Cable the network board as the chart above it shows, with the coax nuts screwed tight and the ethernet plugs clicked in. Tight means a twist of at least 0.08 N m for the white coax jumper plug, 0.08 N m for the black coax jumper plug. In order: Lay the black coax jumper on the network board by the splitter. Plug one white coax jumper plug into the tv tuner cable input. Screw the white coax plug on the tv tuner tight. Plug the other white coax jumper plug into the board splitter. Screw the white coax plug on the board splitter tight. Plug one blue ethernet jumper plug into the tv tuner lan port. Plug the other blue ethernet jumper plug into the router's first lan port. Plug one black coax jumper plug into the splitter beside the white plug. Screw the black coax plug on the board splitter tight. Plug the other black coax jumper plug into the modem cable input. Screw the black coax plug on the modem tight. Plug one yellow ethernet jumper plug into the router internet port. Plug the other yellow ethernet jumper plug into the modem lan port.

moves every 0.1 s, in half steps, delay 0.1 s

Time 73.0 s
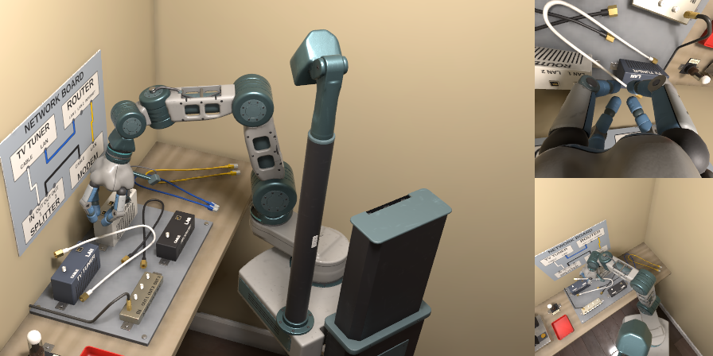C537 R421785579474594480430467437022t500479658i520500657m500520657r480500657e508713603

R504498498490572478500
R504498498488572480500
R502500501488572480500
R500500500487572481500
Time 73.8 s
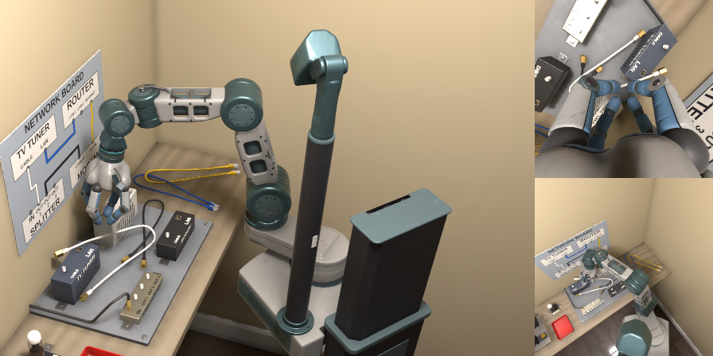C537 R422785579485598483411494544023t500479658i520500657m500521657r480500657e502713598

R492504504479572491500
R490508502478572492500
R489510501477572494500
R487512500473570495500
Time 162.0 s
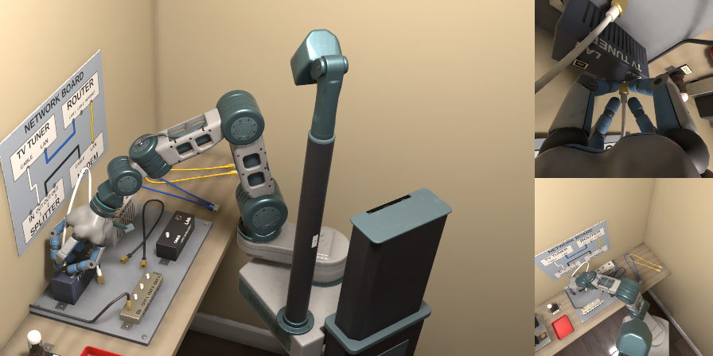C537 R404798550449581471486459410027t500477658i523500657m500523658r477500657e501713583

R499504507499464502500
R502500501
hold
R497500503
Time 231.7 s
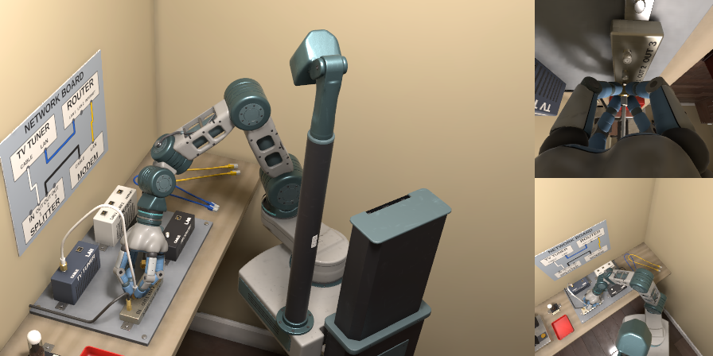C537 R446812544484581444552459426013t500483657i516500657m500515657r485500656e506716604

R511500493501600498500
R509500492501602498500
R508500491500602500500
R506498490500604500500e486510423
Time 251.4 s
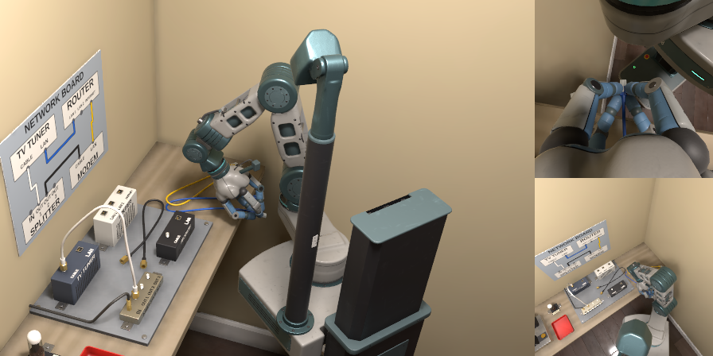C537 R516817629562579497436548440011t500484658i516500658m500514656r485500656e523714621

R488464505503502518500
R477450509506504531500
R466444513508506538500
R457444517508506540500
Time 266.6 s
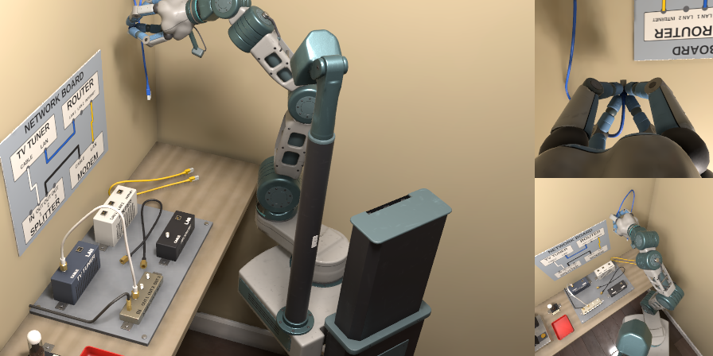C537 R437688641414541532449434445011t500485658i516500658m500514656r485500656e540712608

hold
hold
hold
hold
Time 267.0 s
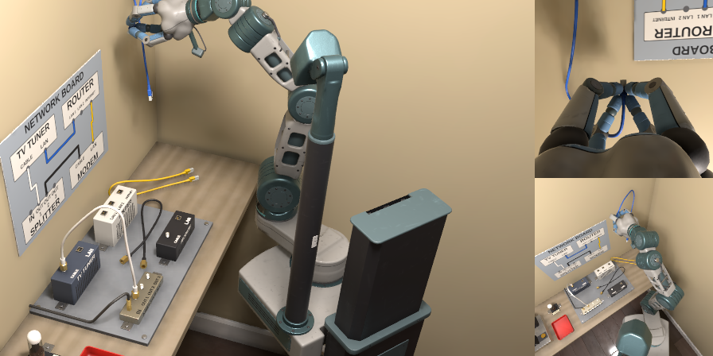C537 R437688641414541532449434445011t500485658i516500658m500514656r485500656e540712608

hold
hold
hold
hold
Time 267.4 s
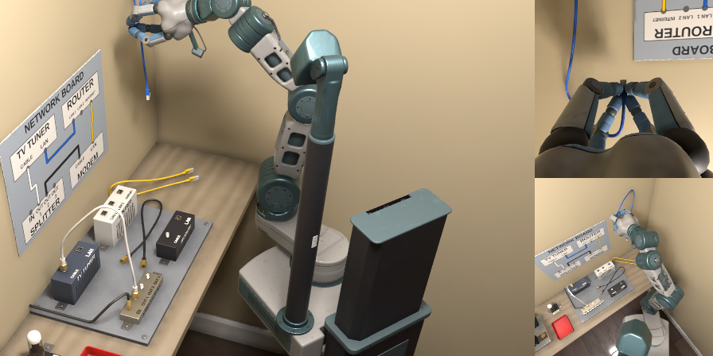C537 R437688641414541532449434445011t500485658i516500658m500514656r485500656e540712608

hold
hold
hold
hold
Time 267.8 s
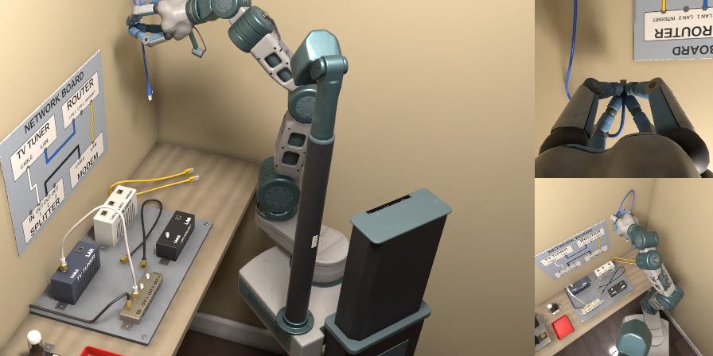C537 R437688641414541532449434445011t500485658i516500658m500514656r485500656e540712608

hold
hold
hold
hold
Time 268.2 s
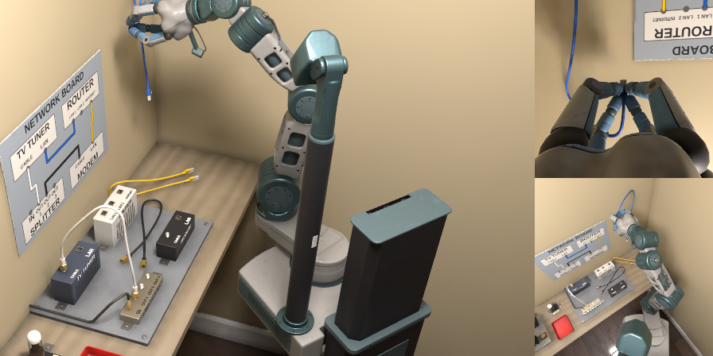C537 R437688641414541532449434445011t500485658i516500658m500514656r485500656e540712608

hold
hold
R504508483498498499500
R508516462497496495500
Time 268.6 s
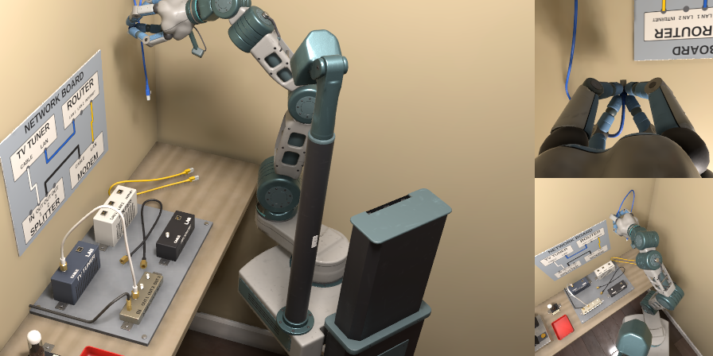C537 R437688641414541532449434445011t500485658i516500658m500514656r485500656e540712608

R512524442496496489500
R512534429496494486500e486506452
R510540422494494485500
R510544425494494485500
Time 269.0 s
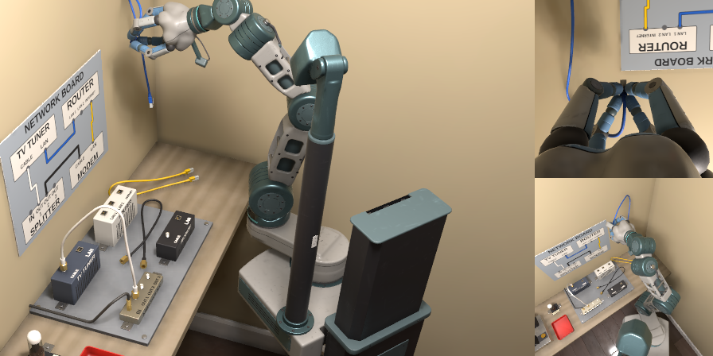C537 R439692632416545528447435445011t500485658i516500658m500514656r485500656e540713601

R505546426494494485500
R501548428494492485500
R496548429496492486500
R494550430496492486500
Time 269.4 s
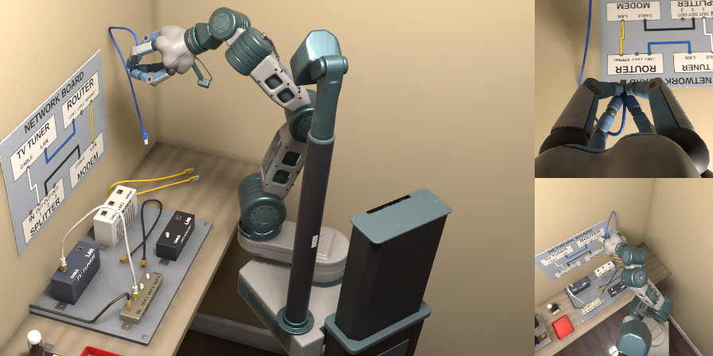C537 R440704613420556521443439445011t500485658i516500658m500514656r485500656e539714591

R491552430497492487500
R490552431497490487500
R488552433497490487500
R488552433499490489500
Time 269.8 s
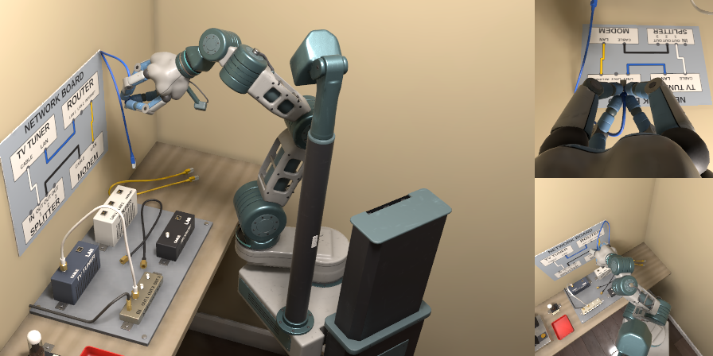C537 R439713600424563516441443443011t500485658i516500658m500514656r485500656e540715586

R485552433498490490500
R484552432498488490500
R483552433499488492500
R481552432501488493500
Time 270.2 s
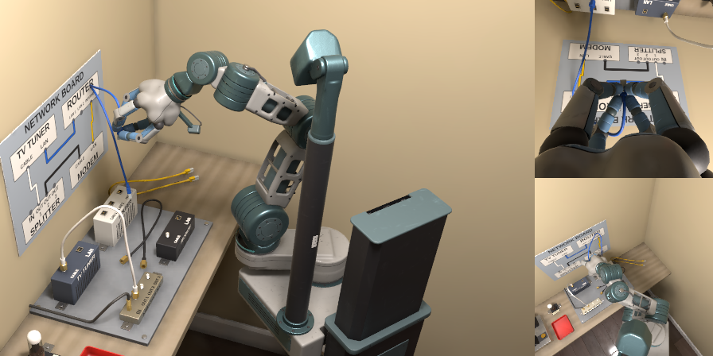C537 R436726583428569509441447438011t500485658i516500658m500514656r485500656e538715587

R483552433501486493500
R483552436498486493500
R482548443499486494500
R483542452500486497500
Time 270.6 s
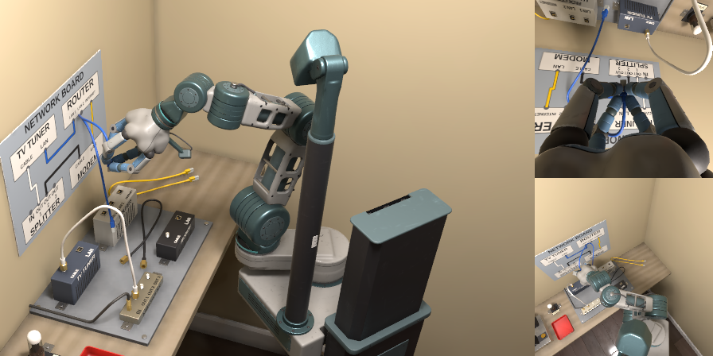C537 R432738569432573503445451433011t500485658i516500658m500514656r485500656e535714590

R487532466500490500500
R492522478500492500500
R497510487
R498504496
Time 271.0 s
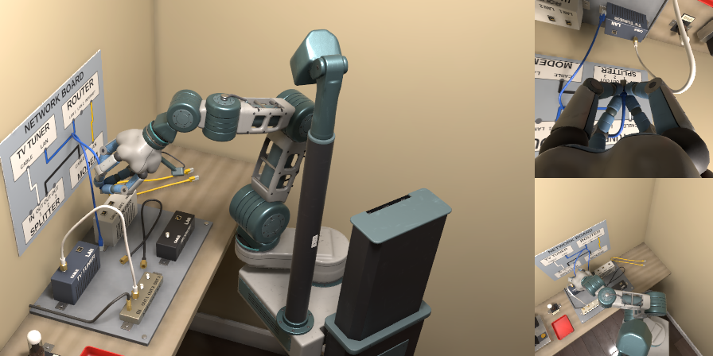C537 R429745560433574498449452429011t500485658i516500658m500514656r485500656e533714591

hold
hold
hold
hold
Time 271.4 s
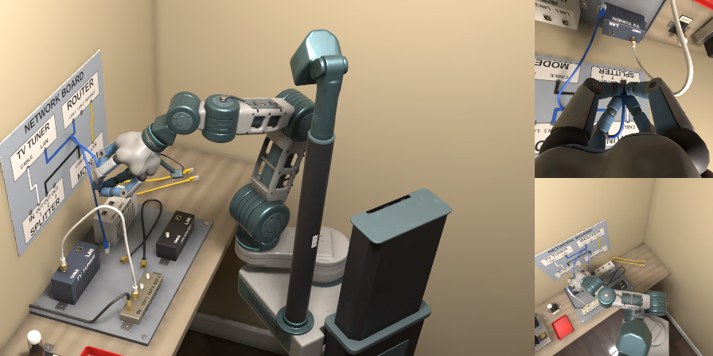C537 R429746560433574497450452428011t500485658i516500658m500514656r485500656e533714591

hold
hold
hold
hold
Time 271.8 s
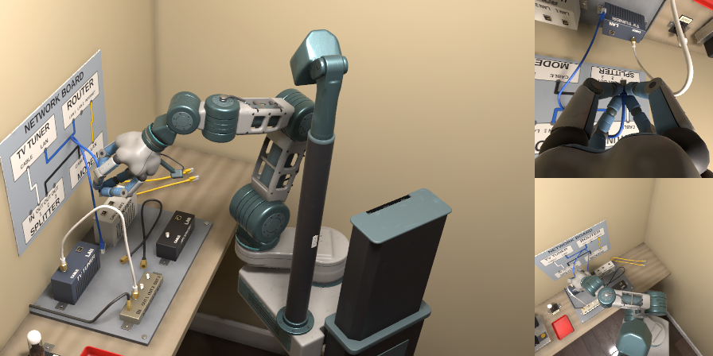C537 R429746560433574497450452428011t500485658i516500658m500514656r485500656e533714591

hold
hold
hold
hold
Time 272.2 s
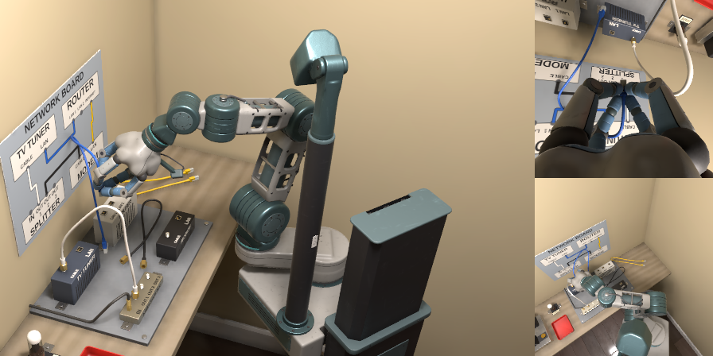C537 R429746560433574497450452428011t500485658i516500658m500514656r485500656e533714591

hold
hold
hold
hold
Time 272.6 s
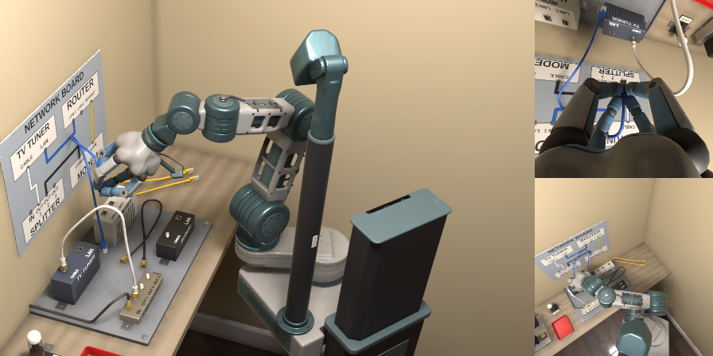C537 R429746560433574497450452428011t500485658i516500658m500514656r485500656e533714591

hold
hold
hold
hold
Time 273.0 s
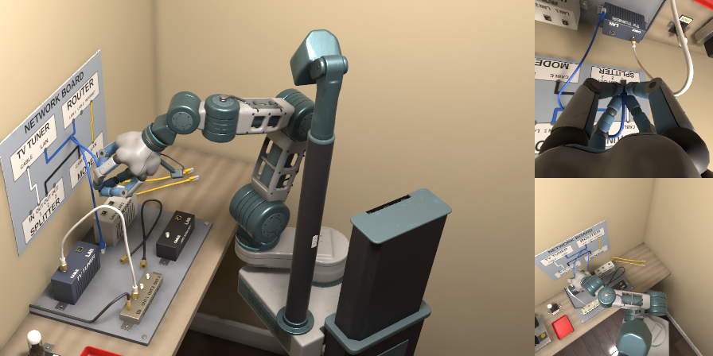C537 R429746560433574497450452428011t500485658i516500658m500514656r485500656e533714591

hold
hold
hold
hold
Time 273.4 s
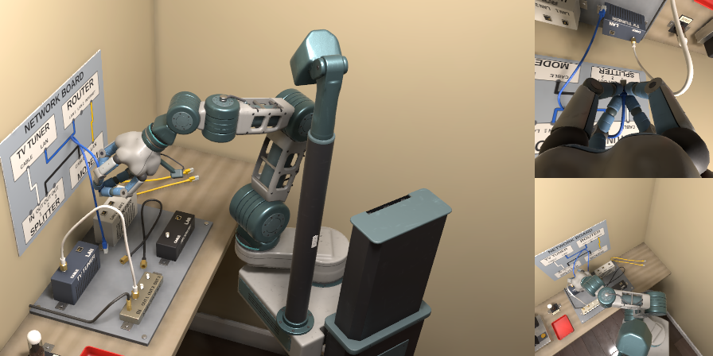C537 R429746560433574497450452428011t500485658i516500658m500514656r485500656e533714591

hold
hold
hold
hold
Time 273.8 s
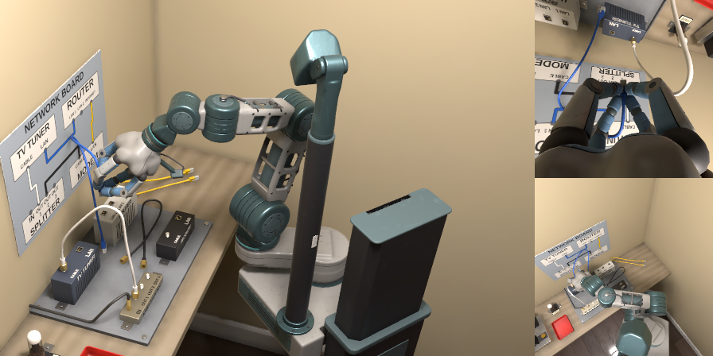C537 R429746560433574497450452428011t500485658i516500658m500514656r485500656e533714591

hold
hold
hold
hold
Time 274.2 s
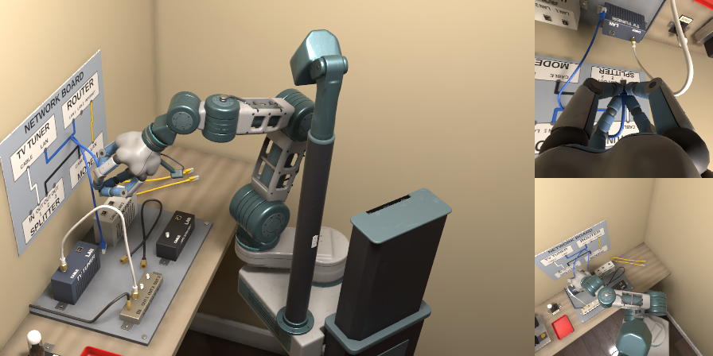C537 R429746560433574497450452428011t500485658i516500658m500514656r485500656e533714591

hold
hold
hold
hold
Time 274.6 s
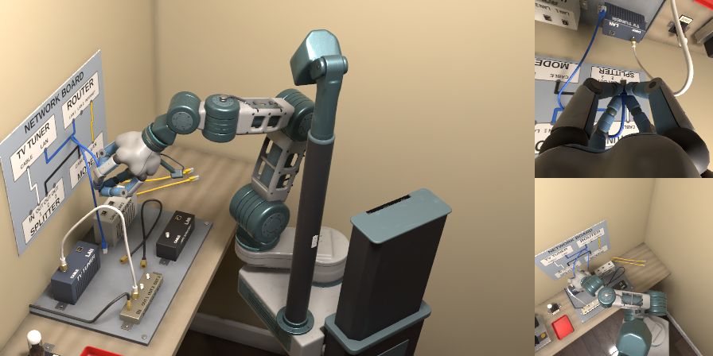C537 R429746560433574497450452428011t500485658i516500658m500514656r485500656e533714591

hold
hold
hold
hold
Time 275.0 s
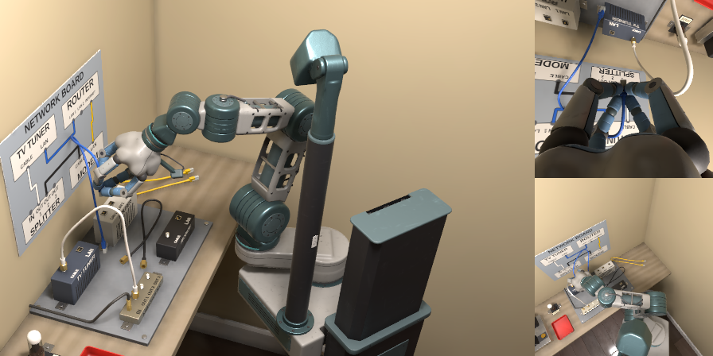C537 R429746560433574497450452428011t500485658i516500658m500514656r485500656e533714591

hold
hold
hold
hold
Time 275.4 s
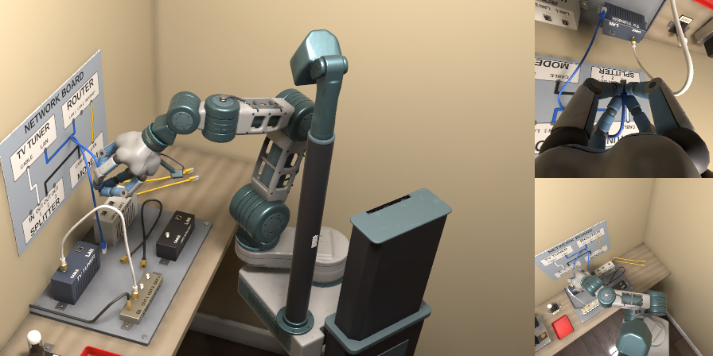C537 R429746560433574497450452428011t500485658i516500658m500514656r485500656e533714591

R500502500
R504514498
R511530496499500502500
R514548496e509506526
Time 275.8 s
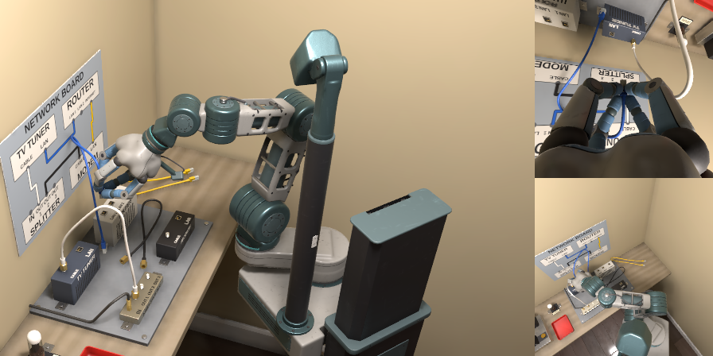C537 R429748559433574497450451429011t500485658i516500658m500514656r485500656e533714592

R514560496500502500500
R507566498501504498500
R503566500501506498500
R494566508501510498500
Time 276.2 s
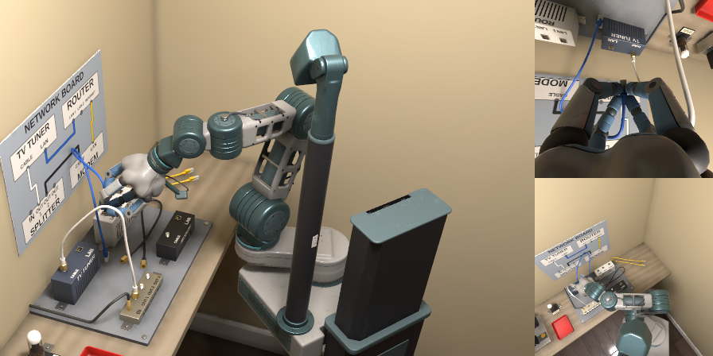C537 R431761559432574499448452430011t500485658i516500658m500514656r485500656e535715596

R484564513501514498500
R474560512501516498500
R467556512500518500500
R463554513499520502500
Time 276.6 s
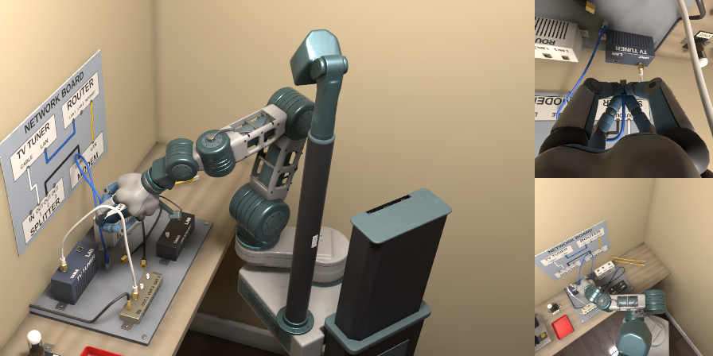C537 R427774561433574507441453435011t500485658i516500658m500514656r485500656e531713592

R460552516499522502500
R456548515499522502500
R453544516499522504500
R460542514499518504500
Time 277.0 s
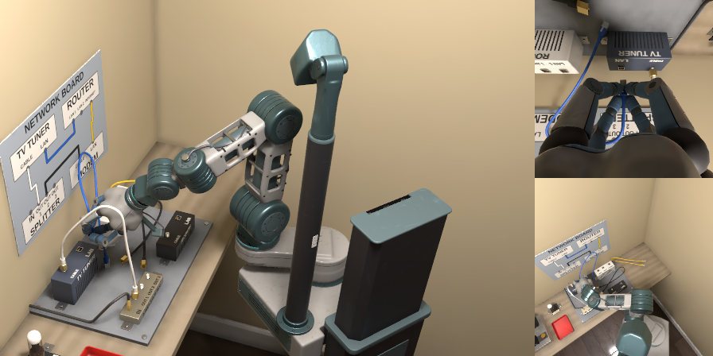C537 R418786565435574517431451446011t500485658i516500658m500514656r485500656e520711583

R468536510500514503500
R478528508
R487522503
R496512502
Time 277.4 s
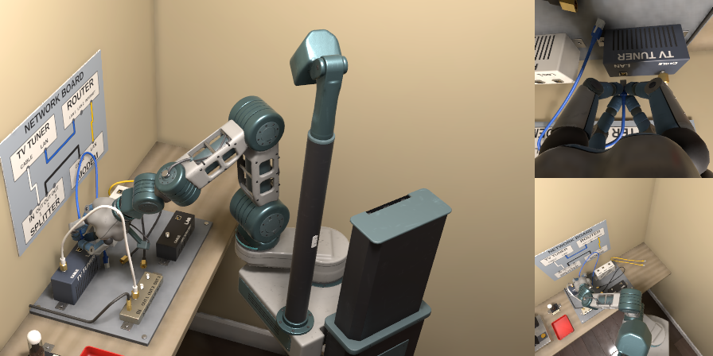C537 R412793567435573522428450452011t500485658i516500658m500514656r485500656e510711576

hold
hold
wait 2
R501504498
R501508498
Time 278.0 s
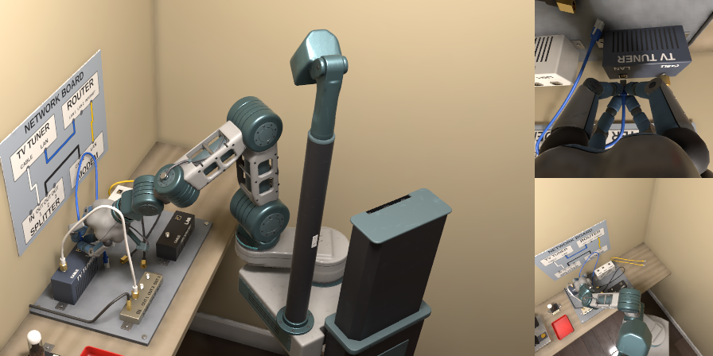C537 R411794567435573522428450452011t500485658i516500658m500514656r485500656e509711575

R501508498
hold
R502504501
R502506501
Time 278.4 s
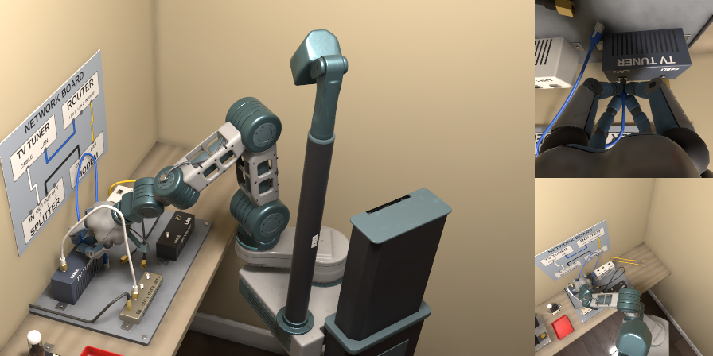C537 R412795567435573522428450452011t500485658i516500658m500514656r485500656e509711575

R500508500
R500508500
hold
hold
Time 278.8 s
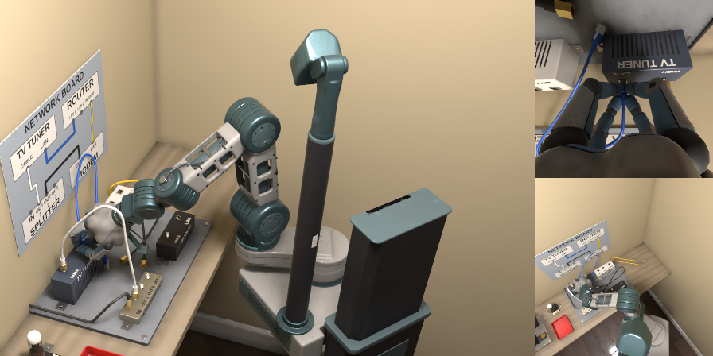C537 R412797567435572522428450452011t500485658i516500658m500514656r485500656e508711574

hold
R500500500
R500496500
R500494500
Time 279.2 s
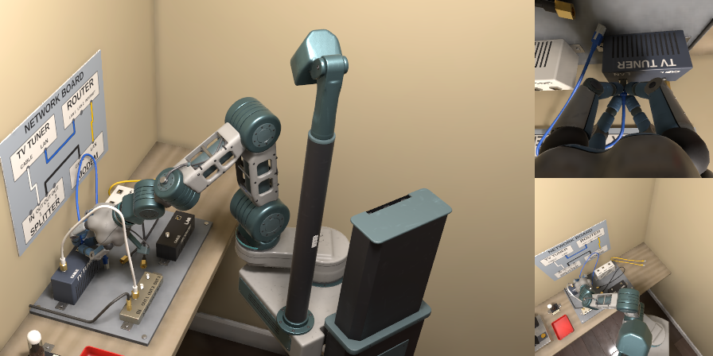C537 R412797567435573522428450452011t500485658i516500658m500514656r485500656e508711575

R500492500
hold
hold
hold
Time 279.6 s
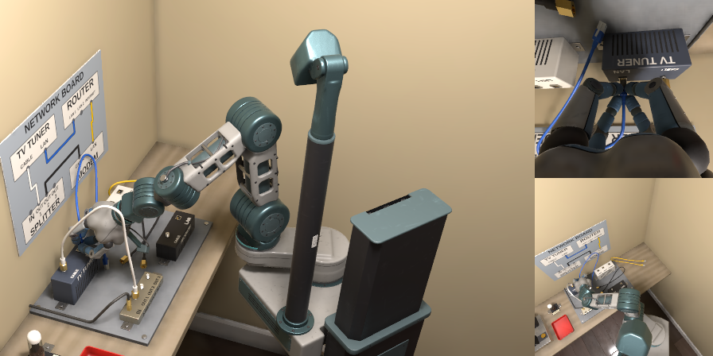C537 R412795567435573522428450452011t500485658i516500658m500514656r485500656e509711575

R502498501502498507500
R502498501504496514500
R503498500505496519500
R504498498504496517500
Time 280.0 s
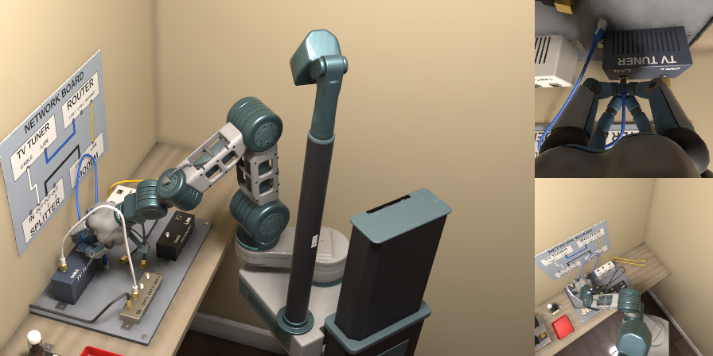C537 R412795567431569522431448450011t500485658i516500658m500514656r485500656e510711575

R503498500504498511500
hold
hold
hold
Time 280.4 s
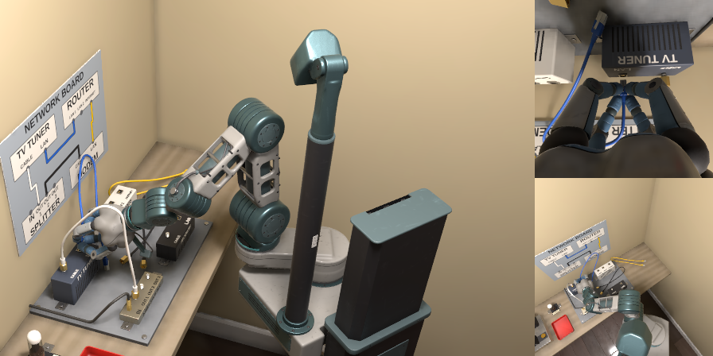C537 R412795567425562523437443448011t500485658i516500658m500514656r485500656e510711574

R497502500497502495500
R493502502496502489500
R492502504496502486500
R495500503495502488500
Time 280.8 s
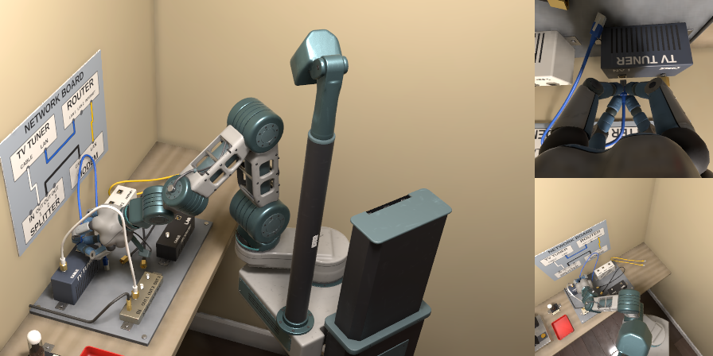C537 R411795567428566522434445449011t500485658i516500658m500514656r485500656e509711574

R496500502496500492500
hold
hold
hold
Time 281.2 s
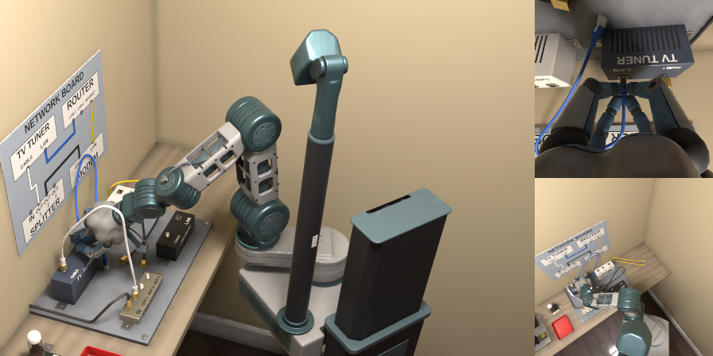C537 R410796567432571521430448451011t500485658i516500658m500514656r485500656e509711575

R500500503499498494500
R499500502499498489500
R499500502499498492500
R500502500
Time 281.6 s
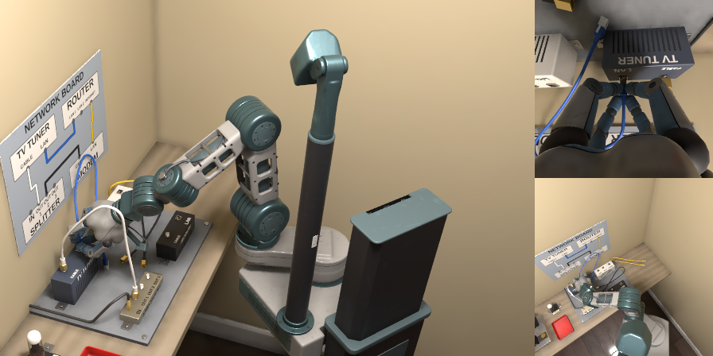C537 R410796568435573520429451450011t500485658i516500658m500514656r485500656e508711576

R500504500
R500506500
R500508500
R500508500
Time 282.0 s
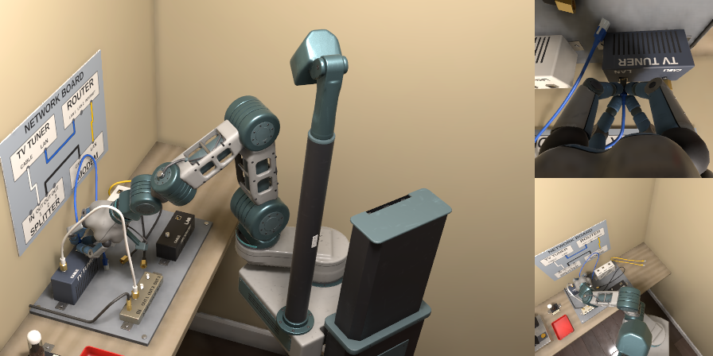C537 R410797568436574520428451450011t500485658i516500658m500514656r485500656e508711576

hold
R500508500
hold
hold
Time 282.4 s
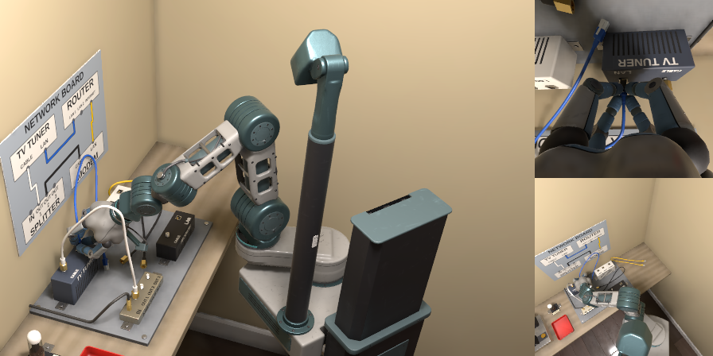C537 R410797568435574520429451450011t500485658i516500658m500514656r485500656e508711576

R500502500
R500498500
R500496500
R503494500
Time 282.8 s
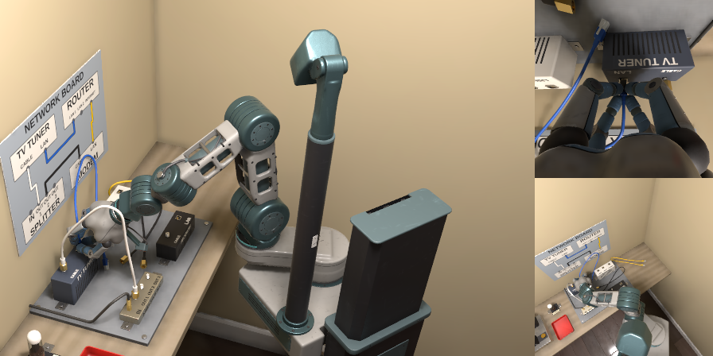C537 R410796567436574520428451450011t500485658i516500658m500514656r485500656e508711576

hold
hold
hold
R500502500
R502504501
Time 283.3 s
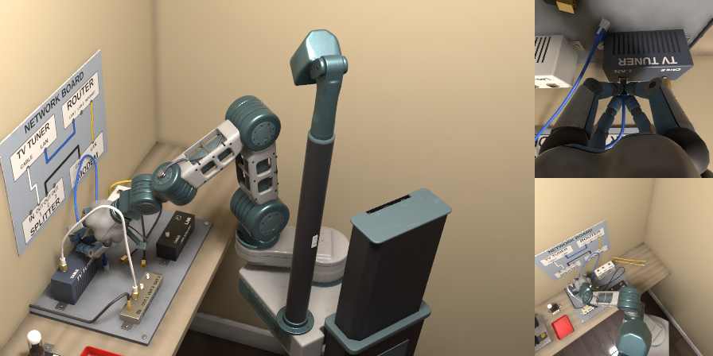C537 R411796567436574520428451450011t500485658i516500658m500514656r485500656e508711576

R502506501
R500506500
R501508498
hold
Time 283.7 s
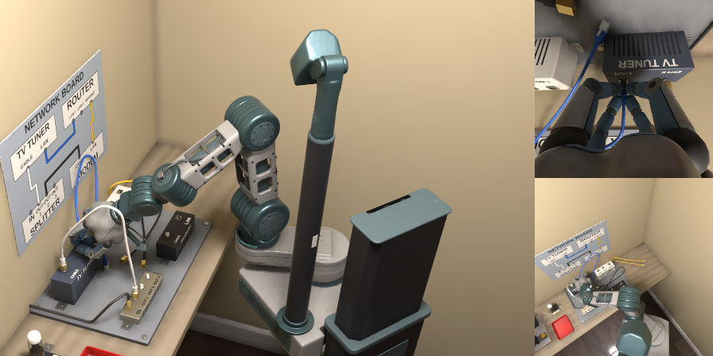C537 R411797567436574520428451450011t500485658i516500658m500514656r485500656e508711576

hold
hold
hold
R500502500
R499506502
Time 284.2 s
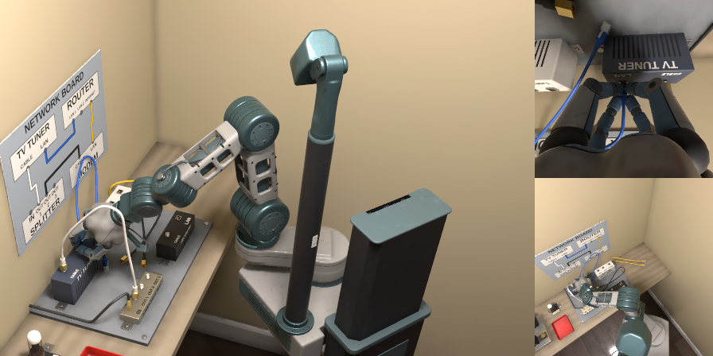C537 R411798567436574520428451450010t500485658i516500658m500514656r485500656e508711576

R499510502
R499512502
R497514500
R496516502
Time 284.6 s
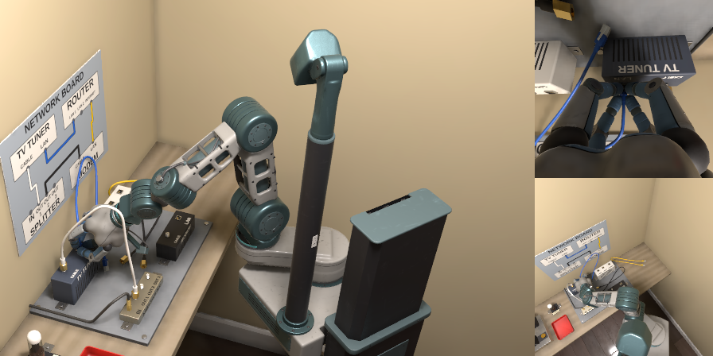C537 R410799567436574520429451450010t500485658i516500658m500514656r485500656e506711575

R496516502t500499500
Rt500498500
R500506500
R503498500t500498501i500500499
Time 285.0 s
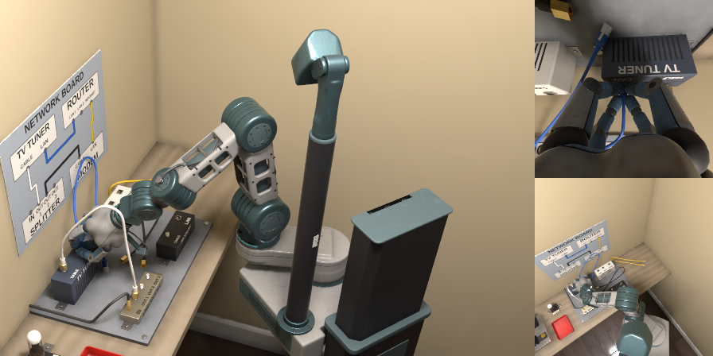C537 R410800568435573520429451450011t500484657i516500658m500514656r485500656e506711575

R504494498t500499501
R504492498t500500501
hold
hold
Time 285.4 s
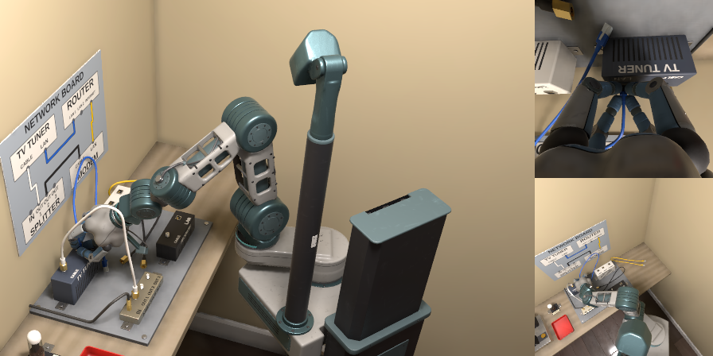C537 R410799568436574520428452450013t500483658i516500657m500514656r485500656e507711575

R504492501500500500500
hold
hold
R504498498t500495499i506500501m500508501r493500501
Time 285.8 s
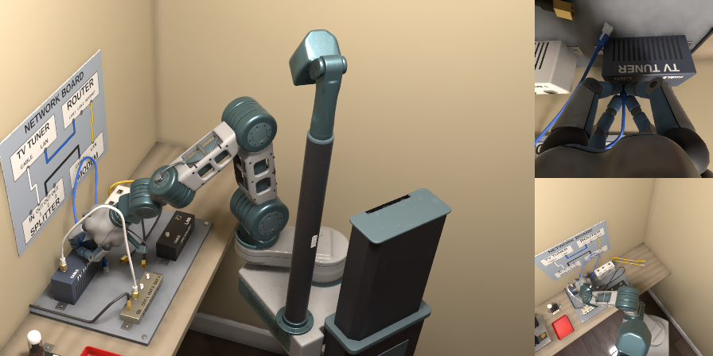C537 R410799568437575520428452450013t500483658i516500657m500514656r485500656e507711575

R504500498i507500501m500510501r491500501
R503500500t500494499m500511501r490500501
R502500501t500496500m500505501r495500501
R503498500t500497500m500501500r499500500
